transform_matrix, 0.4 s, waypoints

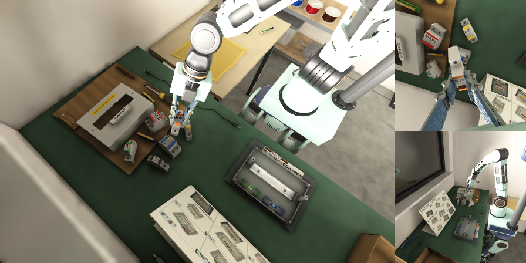R 403 -265 222, 33 -4 -94, -52 83 -22, 21. Base. Camera 606 -60 755, -36 -23 -91, -63 77 6
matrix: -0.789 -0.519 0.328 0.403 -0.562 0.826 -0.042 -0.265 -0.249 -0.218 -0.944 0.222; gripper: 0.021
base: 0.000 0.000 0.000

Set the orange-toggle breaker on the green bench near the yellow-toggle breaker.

matrix: -0.561 -0.773 0.297 0.381 -0.695 0.635 0.338 -0.188 -0.450 -0.017 -0.893 0.205; gripper: 0.000
